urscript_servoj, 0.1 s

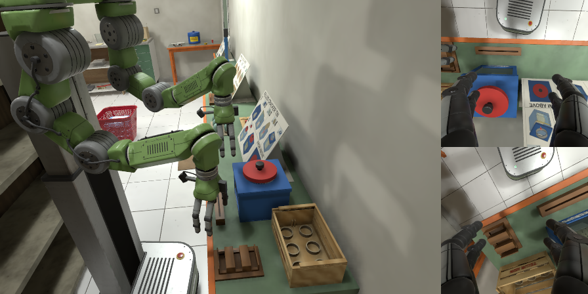R joints 6 -35 67 73 48 -131 -31, 407 -230 130, 1 0 -100, 30 95 0, 108, tips 18 -62 146, 18 62 147, -18 62 147, -18 -62 147. L joints -26 -14 69 64 105 165 49, 443 18 236, 1 -1 -100, -13 99 -1, 126, tips 18 72 147, 18 -72 147, -18 -72 147, -18 72 146. Torso joints 817. Base. Camera 504 -793 699, -9 86 -51, 100 6 -6
servoj([0.0998, -0.6149, 1.1637, 1.2735, 0.8341, -2.2859, -0.5357]) # right
rq_move(37) # right
set_thumb([0.018, -0.062, 0.146]) # right
set_index([0.018, 0.062, 0.147]) # right
set_middle([-0.018, 0.062, 0.147]) # right
set_ring([-0.018, -0.062, 0.147]) # right
servoj([-0.4598, -0.2453, 1.1972, 1.1239, 1.8362, 2.8736, 0.8571]) # left
rq_move(0) # left
set_thumb([0.018, 0.072, 0.147]) # left
set_index([0.018, -0.072, 0.147]) # left
set_middle([-0.018, -0.072, 0.147]) # left
set_ring([-0.018, 0.072, 0.146]) # left
set_torso([0.817])
set_base([0.000, 0.000, 0.0000])

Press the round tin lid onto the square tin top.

servoj([0.0986, -0.6126, 1.1623, 1.2725, 0.8318, -2.2845, -0.5358]) # right
set_middle([-0.018, 0.061, 0.147]) # right
servoj([-0.4620, -0.3413, 1.3191, 1.0830, 1.8273, 2.8816, 0.8501]) # left
rq_move(1) # left
set_base([0.000, 0.000, -0.0001])
